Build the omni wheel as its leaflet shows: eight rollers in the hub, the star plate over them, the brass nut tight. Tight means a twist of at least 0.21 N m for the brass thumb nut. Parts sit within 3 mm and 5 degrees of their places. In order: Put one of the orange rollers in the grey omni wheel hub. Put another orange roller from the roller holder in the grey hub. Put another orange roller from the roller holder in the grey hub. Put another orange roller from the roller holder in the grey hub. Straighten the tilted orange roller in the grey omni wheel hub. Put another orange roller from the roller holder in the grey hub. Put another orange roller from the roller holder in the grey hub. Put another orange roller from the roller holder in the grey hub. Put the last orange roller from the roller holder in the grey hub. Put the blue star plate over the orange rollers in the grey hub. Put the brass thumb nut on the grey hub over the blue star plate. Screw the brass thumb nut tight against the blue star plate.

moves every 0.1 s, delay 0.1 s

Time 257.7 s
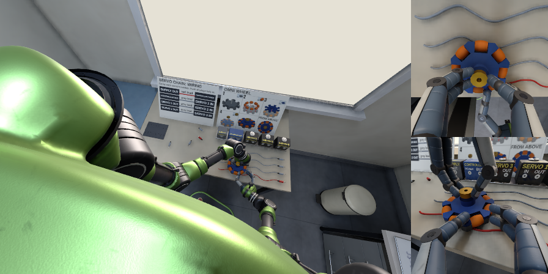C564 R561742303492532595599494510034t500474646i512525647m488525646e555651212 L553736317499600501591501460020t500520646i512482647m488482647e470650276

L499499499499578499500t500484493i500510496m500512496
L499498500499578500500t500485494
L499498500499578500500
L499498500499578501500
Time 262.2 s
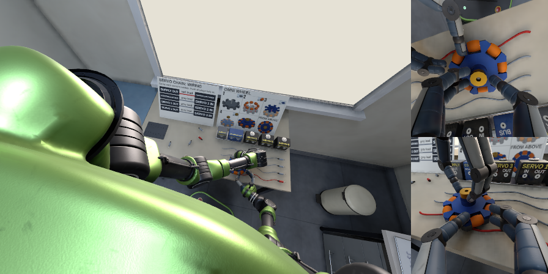C564 R561742303492531595599495510034t500474646i512525647m488525646e556651214 L553736317502600501412501547033t500526646i512476647m488475646e494644282

L498499498498426501500
L499499498498426501500
L500499498498426500500
L500499499499426500500
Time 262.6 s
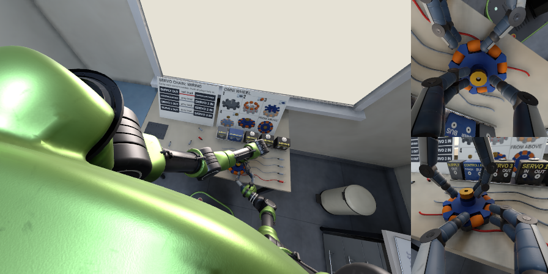C564 R561742303492531595599495510034t500474645i512525647m488525646e555651214 L552736317501600501405501468033t500526646i512476647m488475646e500640289

L500499499499426499500
L500499499499425499500
Rt500498501 L500500499499425499500
L500500499499426499500
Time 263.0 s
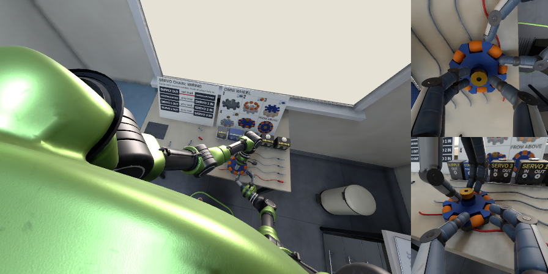C564 R561742303492531595599495510034t500474645i512525647m488525646e555651214 L553736317500600501459501409033t500526646i512476647m488475646e495642291

L500500500499426499500
L500500500499426499500
L500499500500426499500
L500499500500427499500
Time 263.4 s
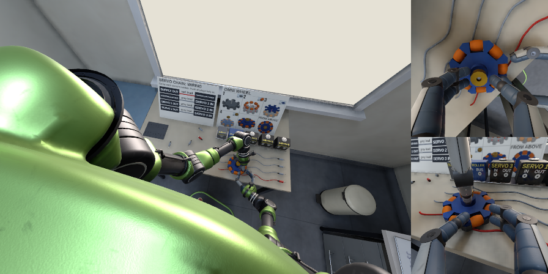C564 R561742303492531595599495510034t500474645i512525647m488525646e556651214 L553736317499600501539501408033t500526646i512476647m488475646e483647286

L500499500501437498500
L501499500501450498500
L501500500501469498500
hold
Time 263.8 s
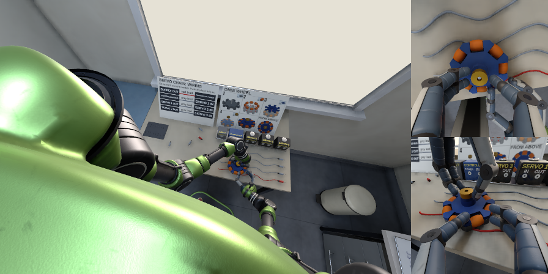C564 R561742303492531595599495510034t500474645i512525647m488525646e556651214 L553736317499600500592501461033t500526646i512476647m488475646e471650277

Rt500498502 L500500500501494499500
hold
hold
hold
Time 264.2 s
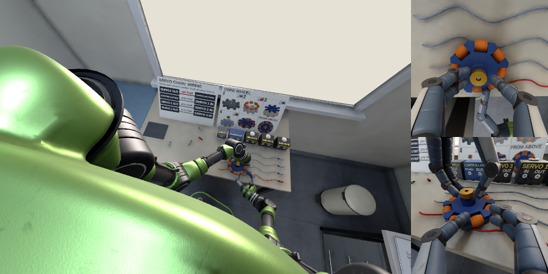C564 R561742303492531595599495510034t500474646i512525647m488525646e556651214 L553736317500600500595500470033t500526646i512476647m488475646e470650276

L500500500500504500500t500495500i500505500m500507500
R499504499t500497500 L500500500500510500500m500510500
L500500500500520500500t500495500i500505500m500506500
L499500500500531500500t500495500i500505500m500499500
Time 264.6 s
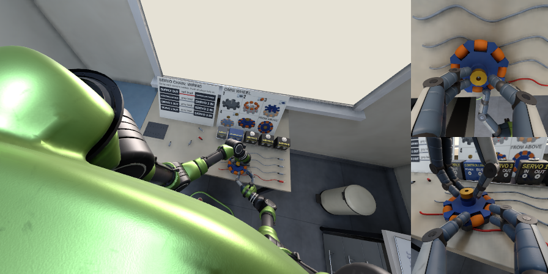C564 R561742303492531595599495510034t500474646i512525647m488525646e556651213 L554736317500600500593500464024t500522646i512479647m488481647e471650277

Rt500497500 L499500500500545500500t500499500i500505500m500498500
L499501500499557501500t500498500i500501500m500502500
L499501499499565501500t500493497i500505498m500507498
L499500499499569501500t500487495i500509496m500511497
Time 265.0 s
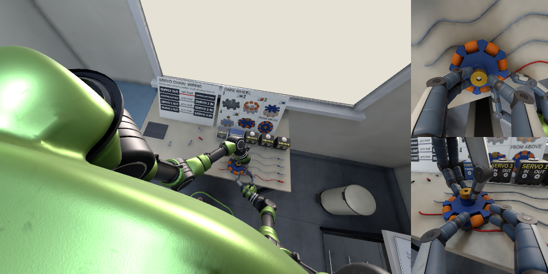C564 R561742303492531595599494510034t500474645i512525647m488525646e555651213 L553736317500600501572501430024t500521646i512481647m488480647e476649281

L499499499499570500500t500484493i500512495m500512496
L499499499499570500500t500486494i500511496
L499498499499570501500
L498498500499570501500t500486495
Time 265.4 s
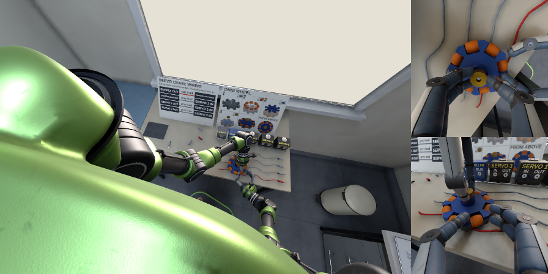C564 R561742303492531595599494510035t500473645i512525647m488525646e555651213 L553737316501600501504501400019t500519645i512482646m488483646e487645288

L499498500499571501500
Rt500498501 L499498500500571501500
L499498500500571501500
L499498500500568501500
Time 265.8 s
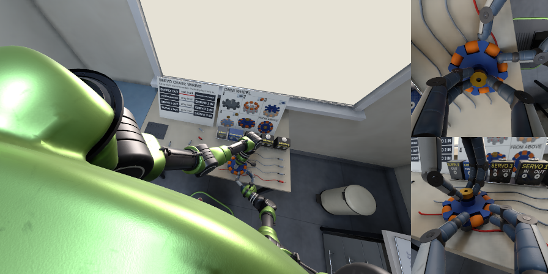C564 R561742303492531595599494510035t500473645i512525647m488525646e555651213 L553737317501600500432501426019t500519645i512482646m488483646e498640291

L499498500500557502500
L499498500500544501500
L499498499500527501500
Rt500499501
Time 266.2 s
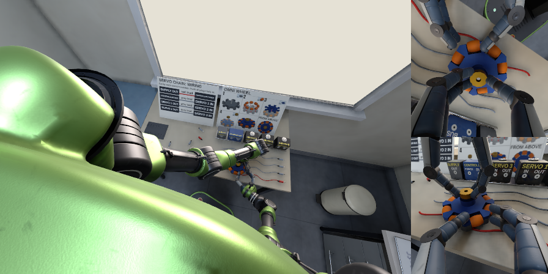C564 R561742303492531595599494510035t500473646i512525647m488525646e555651213 L552737317500600500401500484019t500519645i512482646m488483646e501640288

hold
hold
hold
Rt500499500 L499499500501504499500t500484494i500513496m500514495
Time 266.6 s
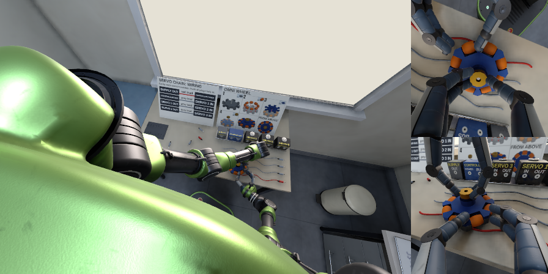C564 R561742302492531595599495510035t500474646i512525647m488525646e555651213 L552737317500600500400499496019t500518645i512482646m488482646e501640287

L499499500500510499500t500480491i500517494m500517493
L500499500500517500500t500479490i500517493m500518493
L500499500500523500500i500518493
L500499500500527500500m500518493
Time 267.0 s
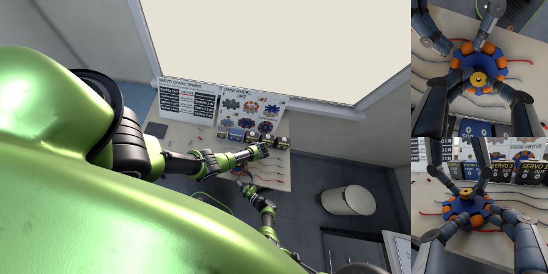C564 R561742303492531595599495510035t500473646i512525647m488525646e555651213 L552737317500600500400500505018t500518645i512483646m488483646e500641286

L500499500500528500500
L499499500501529500500
L499499500501529500500
L499499500501529500500
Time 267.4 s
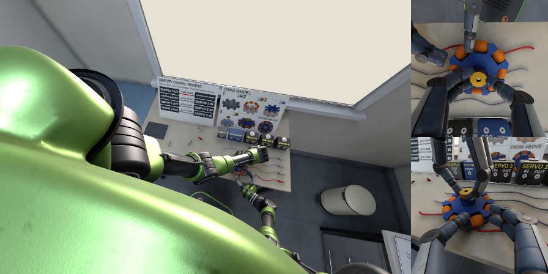C564 R561742303492531595599494510035t500474646i512525647m488525646e555651213 L552737317500600500406500534018t500518645i512483646m488483646e497642283

L499499500500529500500
L500499500500529500500
L500499500500529500500
Rt500500501 L500499500500529500500
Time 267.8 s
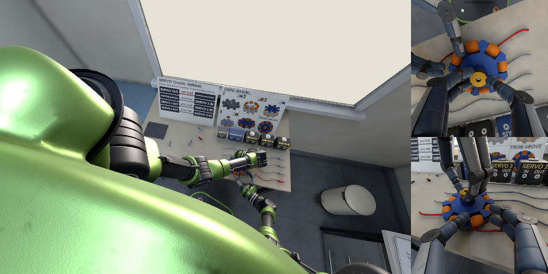C564 R561742303492531595599495510035t500473646i512525647m488525646e555651213 L552737317500600500422500562018t500518645i512483646m488483646e492645280

Rt500500501 L499499500501530500500
Rt500500501 L499499500501530500500
Rt500499500 L499499500501530500500
Rt500500499 L499499500500529500500
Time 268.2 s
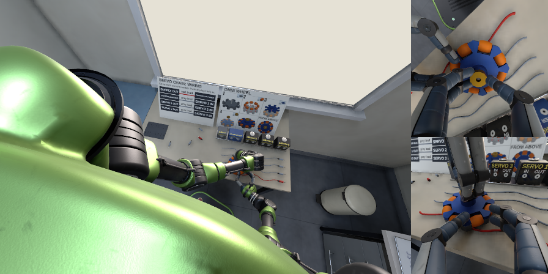C564 R561742303492531595599495510034t500474646i512525647m488525646e555651213 L553737317500600500446500584018t500518644i512483646m488483646e487647278

L499499500500529500500
L499499500500529500500
L499499499501529500500
L499499499501524500500
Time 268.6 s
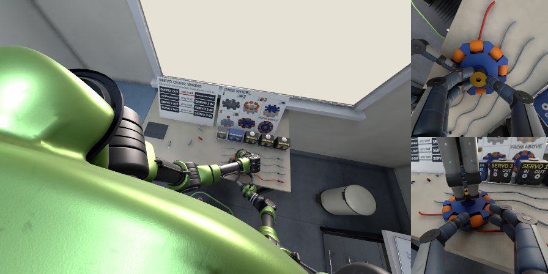C564 R561742303492531595599495510035t500473645i512525647m488525646e555651213 L553737317500600500479500598018t500518644i512483646m488483646e480649276

L499499499501518500500
L499499500500513500500
R499500500500500500500 L499500500500496500500
Rt500501501
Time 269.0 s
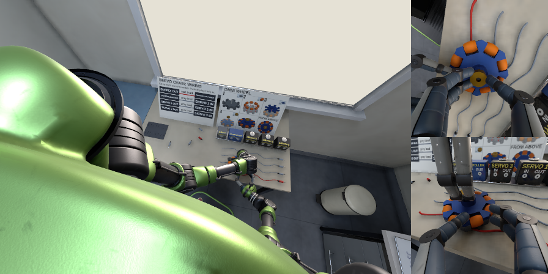C564 R561742303492531595599495510035t500473645i512525647m488525646e555651213 L553737317500600500498500600018t500518644i512483646m488483646e477649275

Rt500502501
hold
hold
R499499499t500493500i500507500m500507501 L499499499t500489496i500510497m500511497
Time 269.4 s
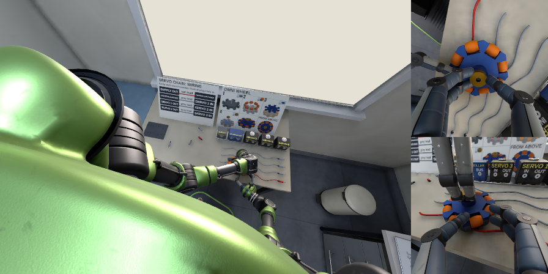C564 R561742303492531595599495510034t500474646i512525647m488525646e555651213 L553737317500600500491500600018t500518644i512483646m488483646e478649275

R499498499t500485499i500513499m500513500 Lt500499500i500501500m500501500
R499497499t500483499 L499497499t500501500i500499500m500499500
R499495499t500486499m500508500 L499496500t500502500i500497500m500497500
R498491498t500496500i500503500 L499491500t500503500i500496500m500497500
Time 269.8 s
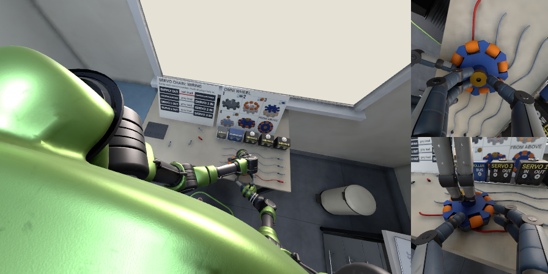C564 R561741303492531595599495510055t500462646i512535647m488535647e555651212 L553737317500600500491500600021t500520645i512482647m488482647e478649275

R496487495t500502500 L497484500500500499500t500507500i500492500m500492500
R490484483 L492474503498500496500t500516500i500483499m500483499
R483482470498500500500t500503500 L483466508496500493500t500521501i500479500m500478500
R483478460492500499500 L469466518491500487500t500517500m500483500
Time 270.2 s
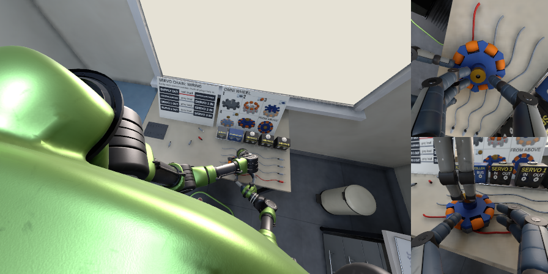C564 R560738301492531595599495510061t500459645i512538646m488538647e551651207 L552732317501600500491500600036t500527645i512473647m488474647e475650274

R488473461486500498500 L457470526488500482500i500491500m500491500
R503471477482500498500 L452475529487500480500
R516473495480501498500 L456480527489500480500
R520479504483501498500 L466485521492500484500
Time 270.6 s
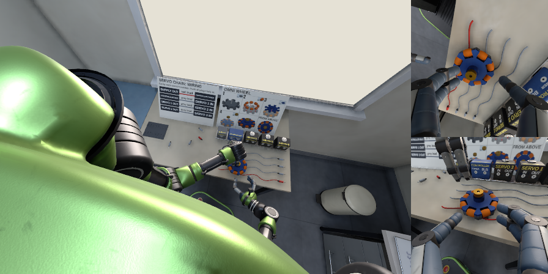C564 R557730290492545589599495511060t500461645i512538646m488538647e538647191 L540721325520597486492515599069t500544645i512457647m488457647e459651268

R516486504487501499500 L477490515494500489500
R509492501 L488495509
R504496499
L498499500
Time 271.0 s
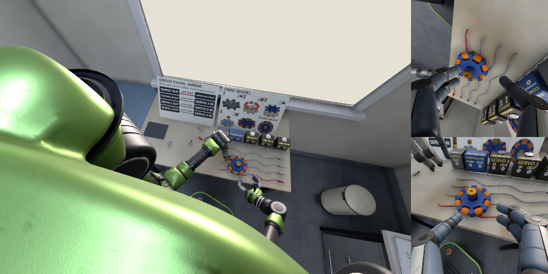C564 R562726290494557582599495511060t500461645i512538646m488538647e537647190 L533718330531593480495523597069t500544645i512457647m488457647e455651264

hold
hold
hold
hold
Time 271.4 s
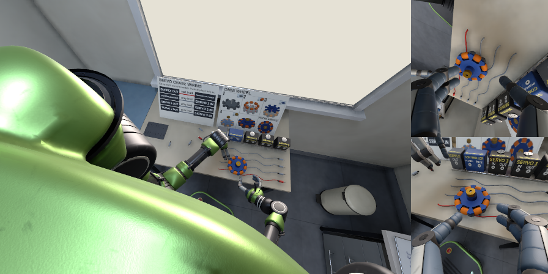C564 R562725290494558582599495511060t500461645i512538646m488538647e537647190 L533718330532593480495523597069t500544645i512457647m488457647e455651264

hold
R499500500
hold
hold
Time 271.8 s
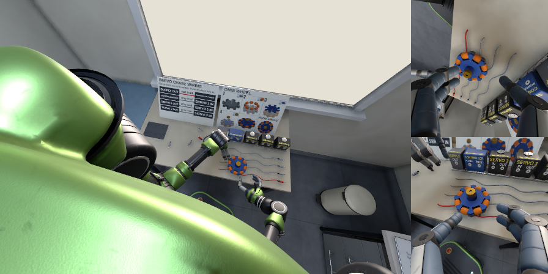C564 R562725290494558582599495511060t500461645i512538646m488538647e537647190 L533718330531593480495523597069t500544645i512457647m488457647e455651264

R499500500
hold
hold
hold
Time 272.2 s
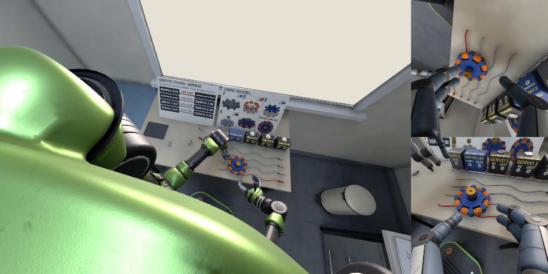C564 R562725291494558582599495511060t500461645i512538646m488538647e537647190 L533718330532593480495523597069t500544645i512457647m488457647e455651264

done
